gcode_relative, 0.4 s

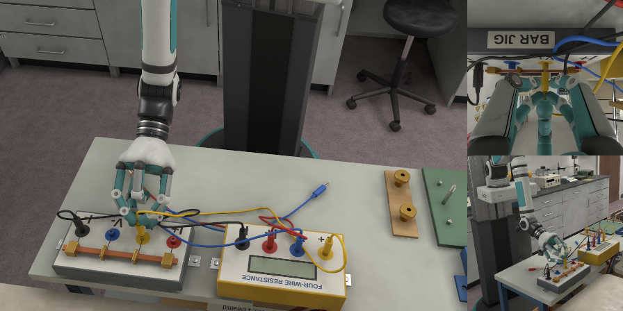R 711 -14 94, 85 19 -49, 26 66 71, 21, tips 0 -26 146, 25 -8 147, 6 6 142, 12 -17 93, -8 -4 142. Base. Camera 1047 287 739, -63 -22 -75, -34 94 1

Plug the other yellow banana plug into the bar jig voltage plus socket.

G91 G1 X-0.4 Y0.0 Z-3.0 A0.0 B0.0 C0.0 S22.1
M100 (middle) -1.2 -1.4 -1.9
M100 (little) 1.1 1.0 -2.0
